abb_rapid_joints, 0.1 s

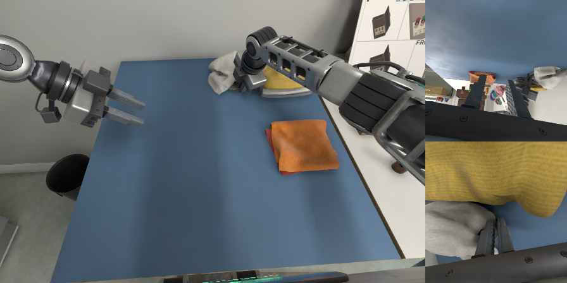R joints 65 15 -69 44 56 -62 -80, 654 -153 77, 36 7 -93, -88 -31 -36, 7. L joints 66 60 -75 108 108 -54 -56, 432 128 213, 8 -70 -71, 99 1 11, 34. Torso joints 443. Base. Head -5 55. Camera 112 -6 545, 57 -5 -82, -9 -100 0
T_ROB_R: MoveAbsJ [64.9,14.6,-68.7,44.3,56.2,-62.1,-79.7], vmax, fine, tool0;
T_ROB_R: g_MoveTo 7.4;
T_ROB_L: MoveAbsJ [66.1,59.9,-74.7,108.2,108.2,-53.9,-56.3], vmax, fine, tool0;
T_ROB_L: g_MoveTo 34.1;
Set_torso [443.1];
Set_base [0.0,0.0,0.0];
Set_head [-5.0,54.9];

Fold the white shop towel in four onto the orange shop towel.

T_ROB_R: MoveAbsJ [65.0,14.2,-68.6,43.5,56.3,-61.8,-80.1], vmax, fine, tool0;
T_ROB_R: g_MoveTo 8.7;
T_ROB_L: MoveAbsJ [66.1,59.9,-74.7,108.1,108.2,-53.9,-56.3], vmax, fine, tool0;
Set_base [-0.2,0.0,0.0];
